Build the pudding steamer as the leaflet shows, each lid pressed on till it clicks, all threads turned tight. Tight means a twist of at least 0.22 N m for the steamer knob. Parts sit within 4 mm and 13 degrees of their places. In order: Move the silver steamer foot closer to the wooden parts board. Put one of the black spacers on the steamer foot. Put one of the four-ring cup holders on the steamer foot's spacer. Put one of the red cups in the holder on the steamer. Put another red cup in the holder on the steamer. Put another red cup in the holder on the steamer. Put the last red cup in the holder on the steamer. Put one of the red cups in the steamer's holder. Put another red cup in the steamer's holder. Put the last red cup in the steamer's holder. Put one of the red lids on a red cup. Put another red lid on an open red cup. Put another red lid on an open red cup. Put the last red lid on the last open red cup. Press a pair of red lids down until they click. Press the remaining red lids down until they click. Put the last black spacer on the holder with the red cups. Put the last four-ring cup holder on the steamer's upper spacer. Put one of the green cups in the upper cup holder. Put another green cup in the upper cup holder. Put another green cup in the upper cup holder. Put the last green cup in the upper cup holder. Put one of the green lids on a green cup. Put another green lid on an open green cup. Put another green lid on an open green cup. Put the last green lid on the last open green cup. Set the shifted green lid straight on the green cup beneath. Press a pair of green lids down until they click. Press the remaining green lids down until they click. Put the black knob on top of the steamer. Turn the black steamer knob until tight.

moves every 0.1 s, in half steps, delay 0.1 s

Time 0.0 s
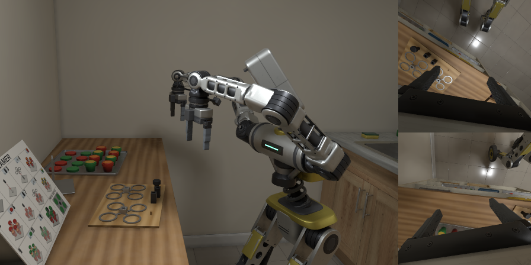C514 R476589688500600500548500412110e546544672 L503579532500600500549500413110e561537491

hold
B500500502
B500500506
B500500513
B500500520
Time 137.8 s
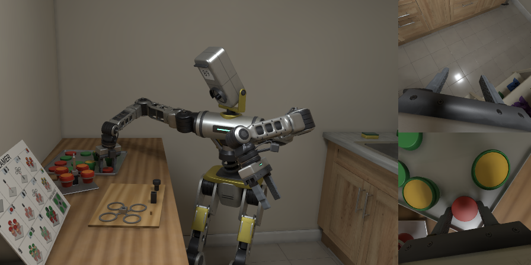C514 R395648642488598512572500569057e430578699 L561607482549581468445500417072e592557542

Re498470490
R500500500e500468492
Re500464489
Re498466484
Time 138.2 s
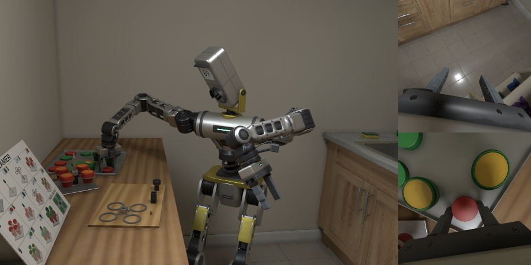C514 R395648642488599512572500569057e430572698 L561607482549581468445500417072e592558542

Re500466486
Re499466483
R497500500e501464482
Re501462479
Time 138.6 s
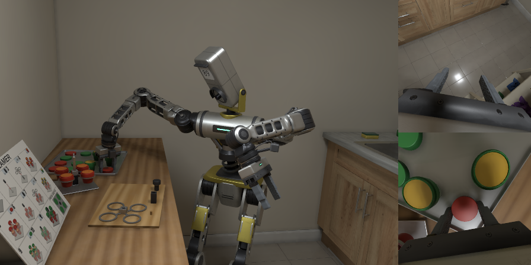C514 R395648642488599513572500569057e430562693 L561607482549581468445500417072e592557542

Re502460477
R500484500e507462484
R501458499
R498426490
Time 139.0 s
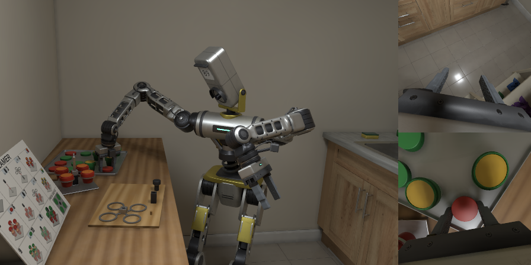C514 R395646642488599513572500569057e430556690 L560607482549581468445500417072e592557542

R494400478
R487388461
R483392440500498500500
R478412424500496500500
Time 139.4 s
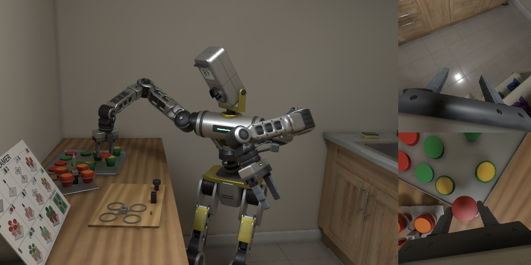C514 R393624636488598513572500569057e433552691 L561607482549581468445500417072e592557542

R476436420e463510440
R475452419500498500500e468498429
R473460415500496500500e476484417
R472462410
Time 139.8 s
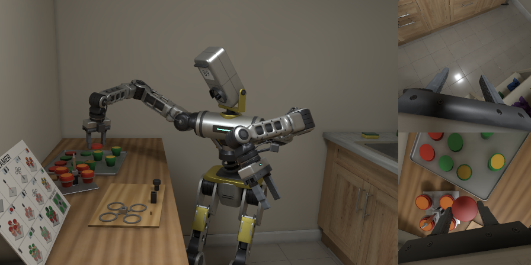C514 R388611619488598513570500571057e427553679 L561607482549581468445500417072e592557542

R470460403499496501500
R470456392499496501500
R468458385499496501500e507484370
R467468384497496500500e510504364
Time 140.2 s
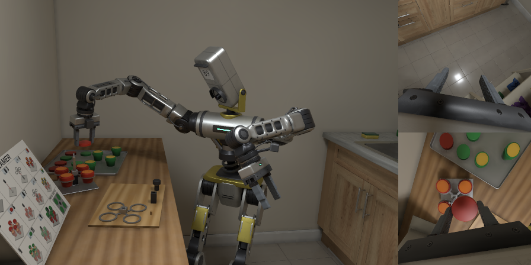C514 R382602598488598513569499573057e425546656 L561607482549581468445500417072e592557542

R467488395497496500500e513520369
R473534415499496501500e508536398
R481578441e497548434
R488598469
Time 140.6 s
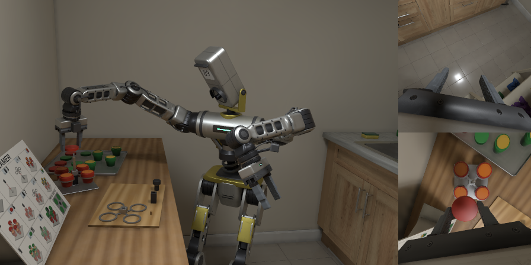C514 R376607577488599512567499575057e426553627 L561607482549581468445500417072e592557542

R493592490
R497576500
R499558501
R499536501
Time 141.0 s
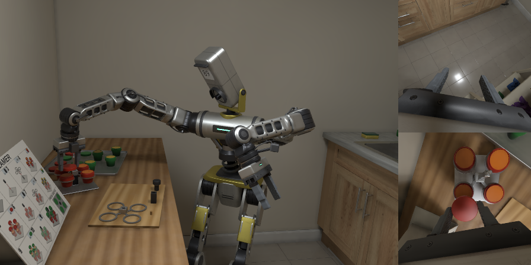C514 R375624575487598512567500575057e424558626 L561607482549581468445500417072e592557542

R499516501
hold
R500502500
hold
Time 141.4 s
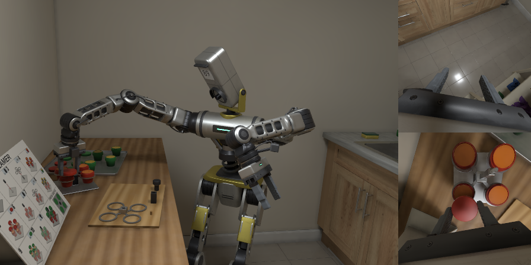C514 R375626575487598512567500575057e424559626 L561607482549581468445500417072e592557542

hold
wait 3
R485504516
R471508531
R471514531
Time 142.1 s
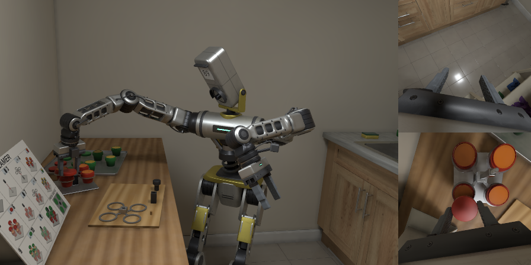C514 R374626576487598512567500575057e424559626 L561607482549581468445500417072e592557542

R484516517
R493514507
R499508501
R500504500
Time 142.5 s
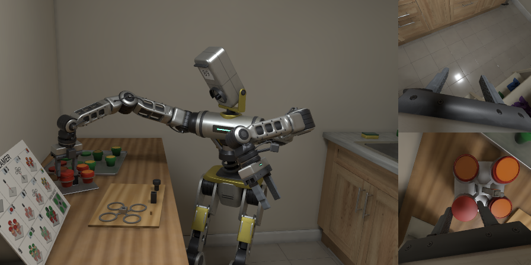C514 R370629581487598512567500575057e422561629 L561607482549581468445500417072e592557542

hold
hold
hold
R500500500500500500517
hold
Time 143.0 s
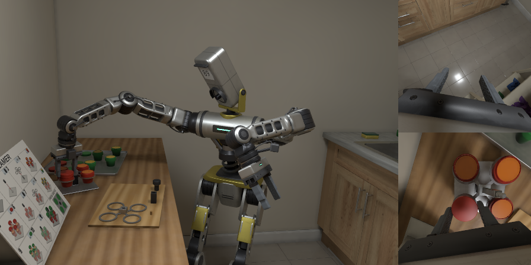C514 R370630581487598512567500575057e422561629 L561607482549581468445500417072e592557542

hold
hold
R500484500
R500458500
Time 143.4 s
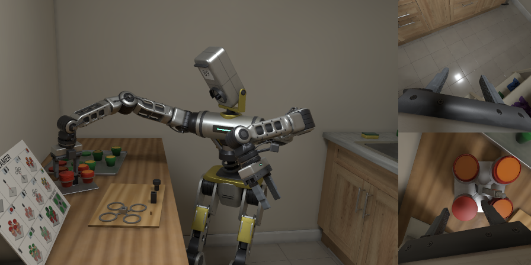C514 R370630581487598512567500575074e422561629 L561607482549581468445500417072e592557542

R501428499
R500410500
R497398506500498500500
R492390517501498501500
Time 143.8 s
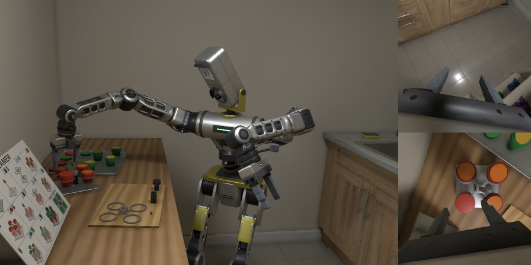C514 R370617581487598512567500575074e424557629 L561607482549581468445500417072e592557542

R483408547503498503500
R470446584503496506500e491476568
R460490613504496507500e480488600
R457518622506496508500e479502607
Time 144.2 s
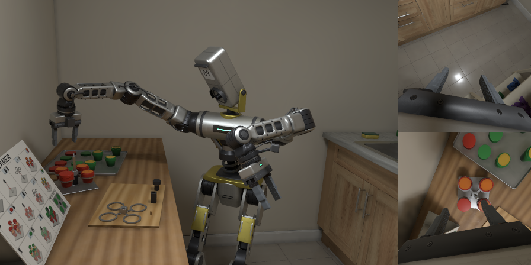C514 R366598591484598513565501576074e425550635 L561607482549581468445500417072e592557542

R457532619507496510500
R457536619507494510500
R458536620507494507500
R458536620507496507500
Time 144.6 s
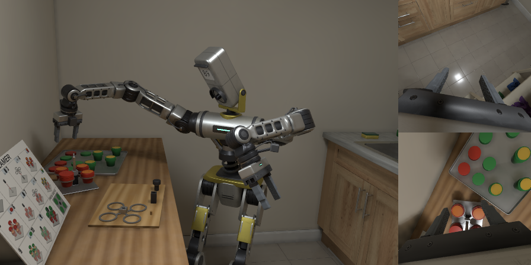C514 R357604616478596516562501578074e422552657 L561607482549581468445500417072e592557542

R458536620506496508500
R458534620506494508500
R458534617506494508500
R458534617507496510500
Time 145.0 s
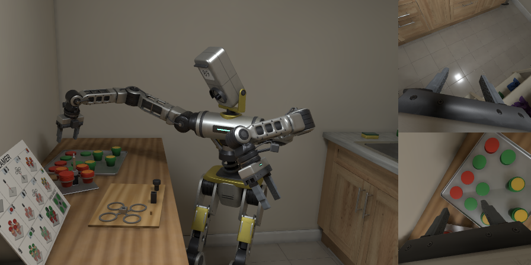C514 R348612645471594519558501581074e422564679 L561607482549581468445500417072e592558542

R458534620507496510500
R457532624507496510500
R457532624506496508500
R457534622506496508500
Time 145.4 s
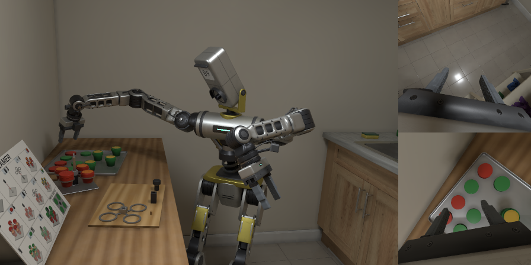C514 R340619667465591522555501583074e424565685 L561607482549581468445500416072e592558542

R458534617507496510500
R460534616509496508500
R468536596506496505500
R479544557503498506500
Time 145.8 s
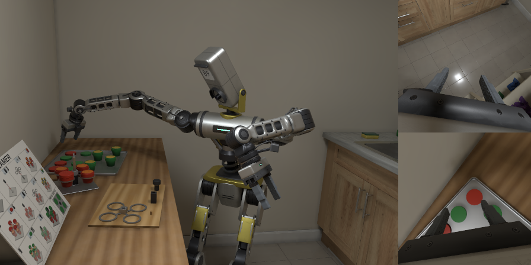C514 R331627692459588525553500585074e425569688 L561607482549581468445500417072e592557542

R491538524
R499522507
hold
R501502499
